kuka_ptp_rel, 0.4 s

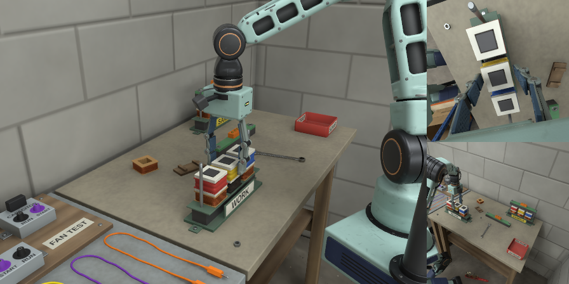R joints 30 22 77 115 -25 62 -56, 353 226 112, 1 0 -100, 91 41 0, 70. Torso joints 221. Base. Camera -319 717 530, 76 -51 -40, -56 -83 0

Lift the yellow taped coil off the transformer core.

GRIP(50.0)
